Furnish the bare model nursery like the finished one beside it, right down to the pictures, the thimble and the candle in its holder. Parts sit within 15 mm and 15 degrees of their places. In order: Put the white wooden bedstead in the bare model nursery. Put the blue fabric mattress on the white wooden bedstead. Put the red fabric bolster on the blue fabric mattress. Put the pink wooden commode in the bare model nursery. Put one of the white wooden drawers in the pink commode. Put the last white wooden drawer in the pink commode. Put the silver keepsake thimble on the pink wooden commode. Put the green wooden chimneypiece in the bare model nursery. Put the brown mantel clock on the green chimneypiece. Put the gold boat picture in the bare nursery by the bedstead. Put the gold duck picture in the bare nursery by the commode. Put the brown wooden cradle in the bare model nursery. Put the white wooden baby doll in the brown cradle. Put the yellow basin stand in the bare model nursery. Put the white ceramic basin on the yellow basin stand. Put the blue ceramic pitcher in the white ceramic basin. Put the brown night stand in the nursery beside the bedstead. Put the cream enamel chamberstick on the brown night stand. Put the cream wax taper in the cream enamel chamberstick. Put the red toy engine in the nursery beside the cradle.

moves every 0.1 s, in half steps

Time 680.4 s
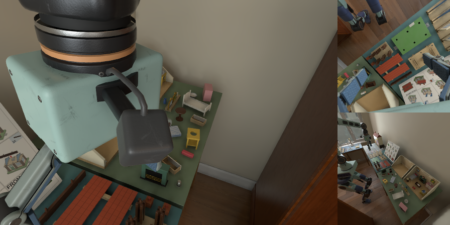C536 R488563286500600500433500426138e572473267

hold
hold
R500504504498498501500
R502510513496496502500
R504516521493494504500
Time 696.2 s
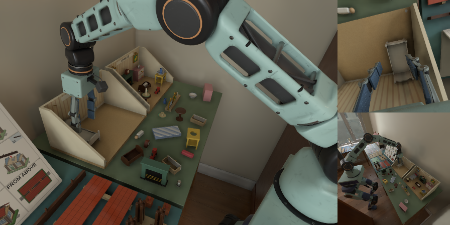C536 R445616390492600503471501404067e513513335

R600480526500476496500e545440505
R608486529500474496500
R607492527499472494500
R607496527499472494500
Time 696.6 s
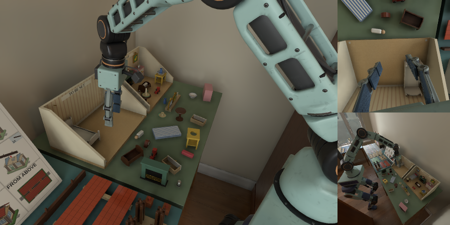C536 R468612396494600502490502401067e523500337

R608500529499472494504
R607504527499472494500
R605510528500472496500
R605516528500474496500
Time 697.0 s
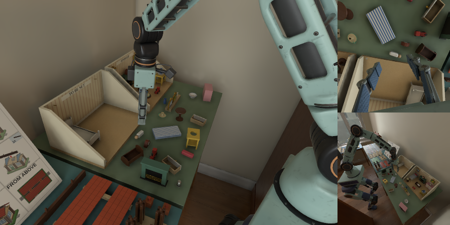C536 R491613402497600501512502401071e534493342

R603522527500476496500e530488521
R585528523498482496500
R564534517498486496500
R538530510
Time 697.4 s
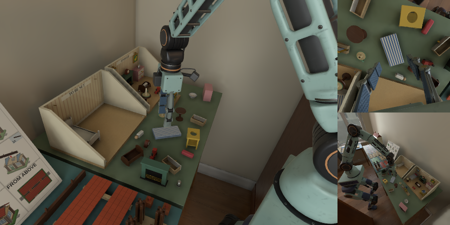C536 R510619407499600500526500403071e540491348

R518524505501496497500
R504512500
R500504500
hold
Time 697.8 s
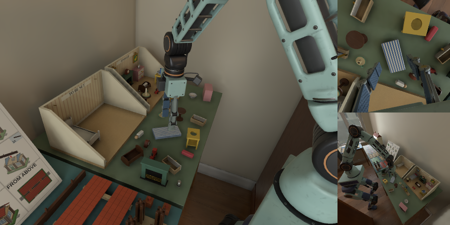C536 R512622408500600500528500404071e539492349

hold
R500506500
R500516500
R499530498
R499540498
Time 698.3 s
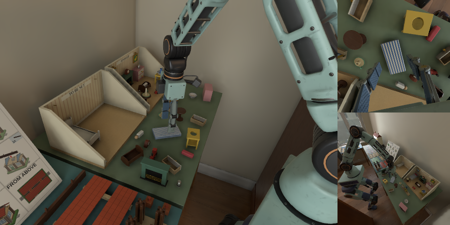C536 R512626407500600500528500404071e538494351

R500538500
R500532500
R500522500
R500516500
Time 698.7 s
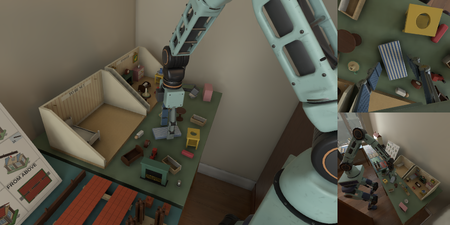C536 R512633407500600500528500404071e535498354

hold
hold
R500500500500500500477
R500500500
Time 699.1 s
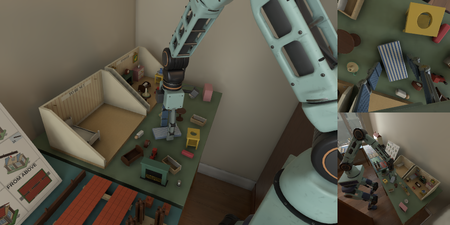C536 R512634407500600500528500404069e535498354

hold
hold
hold
hold
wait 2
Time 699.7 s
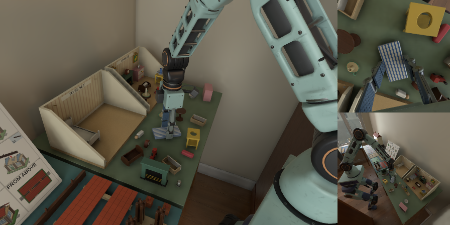C536 R512634407500600500528500404052e535498354

R500488500
R495476498500502500500
R477464494500506500500
R456460488500510500500
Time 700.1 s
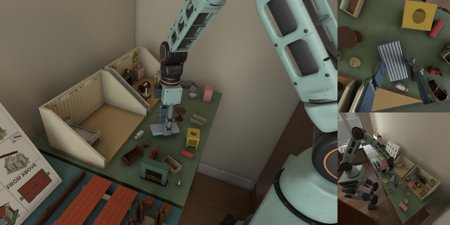C536 R509628407500600500525500403052e536496352

R436458483498516501500
R418460478496520502500e472506467
R409464474496522500500
R406468473496524500500
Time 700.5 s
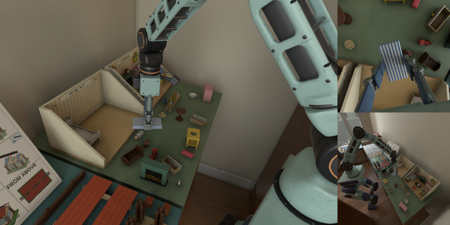C536 R491619401500600498510498400052e531497345

R407472475496526502500
R407476475496526502500
R404478474496526502500
R404482474496526502500
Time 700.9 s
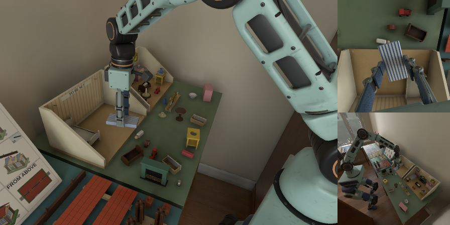C536 R470614396499600496490495401052e523502341

R404486474496526502500
R404492474496526502500
R404498474496524502500
R408506477496520502500
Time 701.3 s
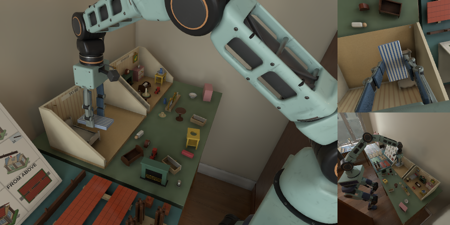C536 R449613390498600493471493404052e515513340

R426518481498514501500e463560503
R445526485498510501500e471552501
R468524489498508501500
R487518497
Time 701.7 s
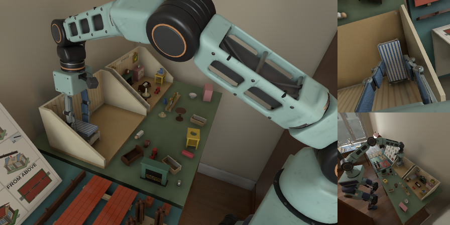C536 R439617387498600492464492407052e508524341

R498510501
R500504500
hold
hold
R495500503
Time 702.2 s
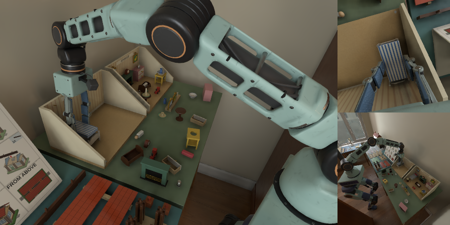C536 R439618387497600492464492407052e508525341

R493502504
R495508503
R498514501
R498520501
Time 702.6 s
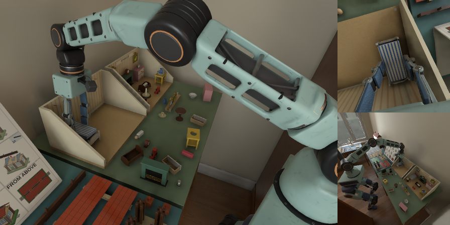C536 R438621388497600492464492407052e507527342

R500522500
R500518500
R500510500
R501504502
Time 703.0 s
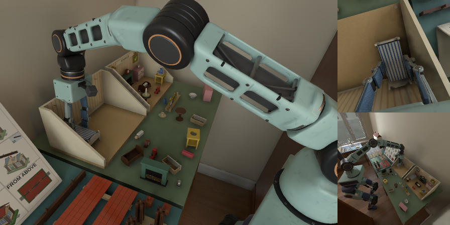C536 R438624388497600492464492407052e507529343

hold
R502500504
hold
R501502502504500498500
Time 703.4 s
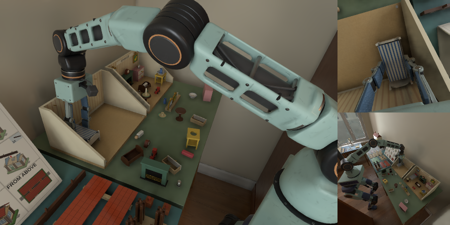C536 R438624388497600492464492407052e507529343

R501504497505500497500
R500504496509500496500
R498504496512500496500
R498504496510500497500
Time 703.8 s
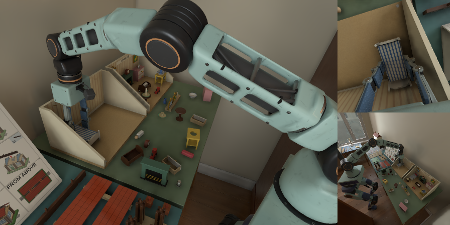C536 R438625387500600499464499407052e506529339

hold
hold
hold
hold
R500500500500500500511
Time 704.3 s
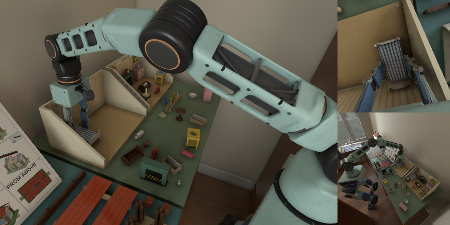C536 R438625387500600500464500407052e505528338

hold
hold
hold
R500498500
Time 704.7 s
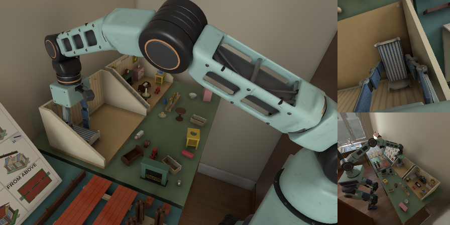C536 R438625387500600500464500407063e505528338

R500486500
R504474500500496500500
R525464496500490500500
R549462496499482498500
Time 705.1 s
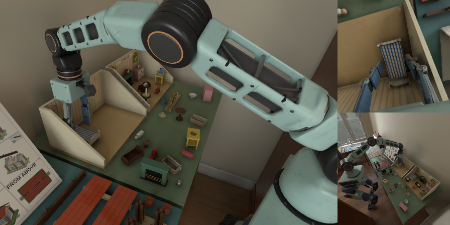C536 R440620387500600500467500405063e507524337

R579464497498470501500
R605472495498460501500
R620478494498452501500e565408488
R621486491496446502500e569420495
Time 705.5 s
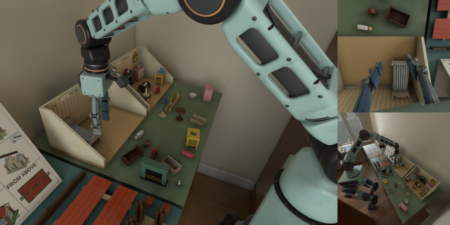C536 R461614386499600499495499400063e519504334

R622492493496442502500
R624496494498440501500
R623500495498440501500
R624504494496438502500
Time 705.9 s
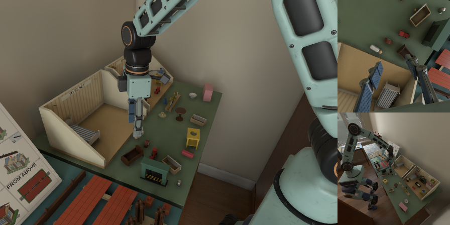C536 R488613385497600497539498408063e536489336

R623506495496440502500
R620510494498444501500
R619516492499448503500
R615522492499452503500
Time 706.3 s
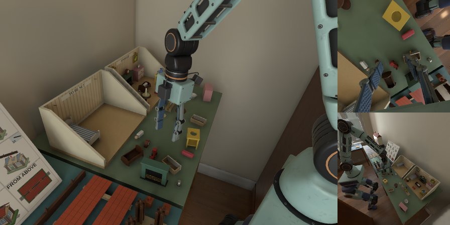C536 R514615383496600495574499433063e553481339

R596528495498462501500
R573532495498472501500
R543528497498484501500e500504513
R521524498500492500500
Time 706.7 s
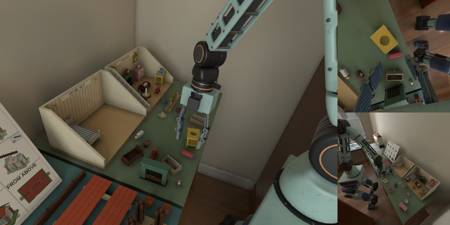C536 R531622382495600493587500450063e558480342

R507514501
hold
R500500500
hold
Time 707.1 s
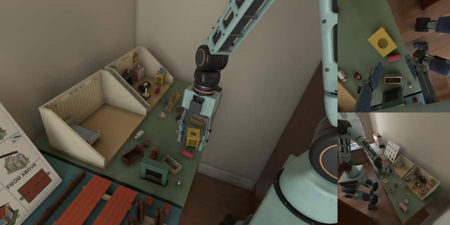C536 R532623382496600493587500452063e557481343

hold
hold
R500508500
R500516500
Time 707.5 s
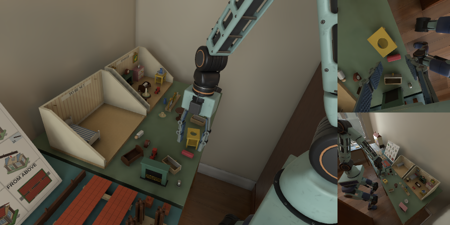C536 R532625382496600493587500451063e557481344

R500528500500498500500
R499538498
R499540498
R499532498
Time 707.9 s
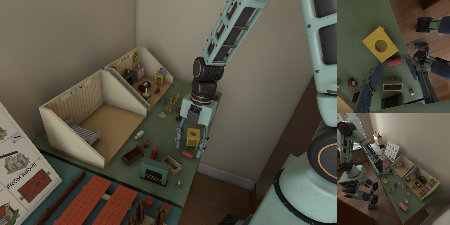C536 R531632382496600493588500452063e553485349

R500522500
R500514500
R500506500
R500502500
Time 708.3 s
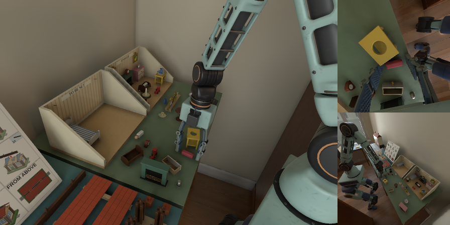C536 R532635382496600493588500452063e551487351

hold
R500500500500500500476
R500500500
hold
hold
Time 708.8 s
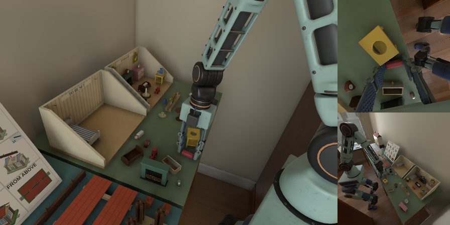C536 R531635382496600493588500452044e551487352

hold
hold
R500500500500500500495
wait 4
R498488501500502500500
R492474502500504500500
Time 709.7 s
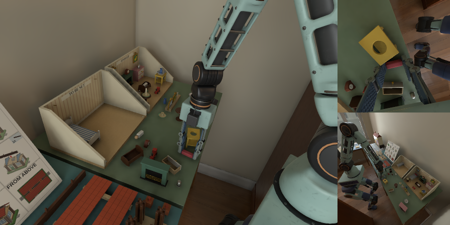C536 R531634382496600493588500452043e552486351

R471460501500510500500
R447452502499518498500
R425450506501528497500
R411456509502534499500
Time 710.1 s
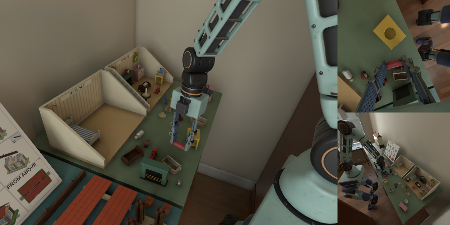C536 R521624383496600494580500440043e551483343

R408462508500536500500
R410468507500536500500
R416474506500536500500e460514478
R418478505500536500500e461516479
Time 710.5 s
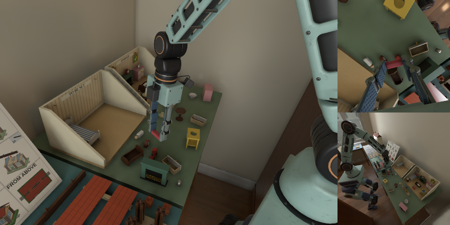C536 R501617384495600495561499421043e543486338

R419480507503538501500
R421482508503538501500
R420484506501536502500
R420486506501536502500
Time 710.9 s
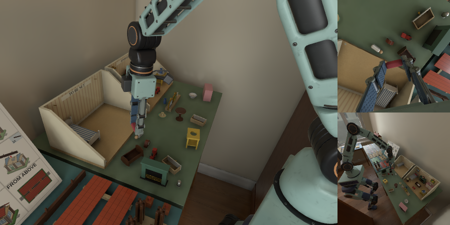C536 R483612385494600498537500407043e535490335

R423488507501536502500
R420488506501538502500
R419492507501536502500
R416494506501536502500
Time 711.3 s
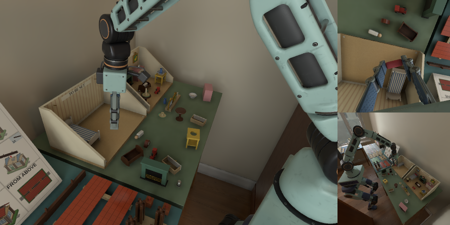C536 R468610387494600500513500401043e525498333

R411496509499536503500e448552495
R408498508499536503500e448560499
R403504508501536502500
R402510509502534504500
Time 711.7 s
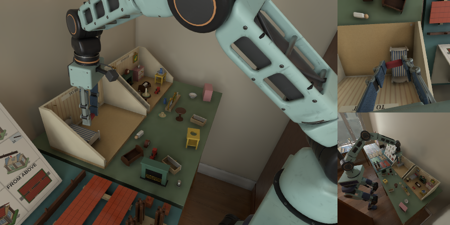C536 R446609389494600502482500402043e514511334

R412518508500530504500
R432524507500522504500
R458524505500514504500
R479520502
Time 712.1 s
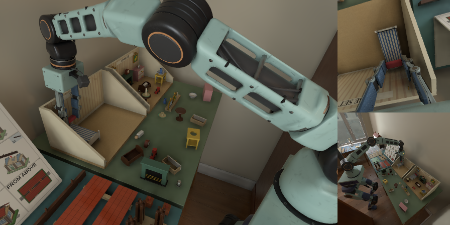C536 R431614390493600503465500406043e506526338

R495510503501502502500
R499504503
R500500500
hold
hold
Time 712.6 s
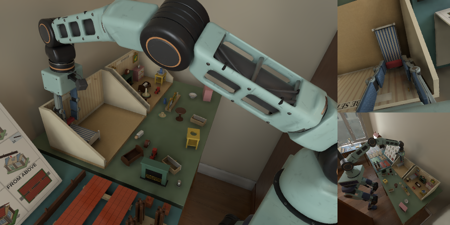C536 R430616390492600503465500406043e506527338

hold
R500504500
R499508503
R497518504
R497524504
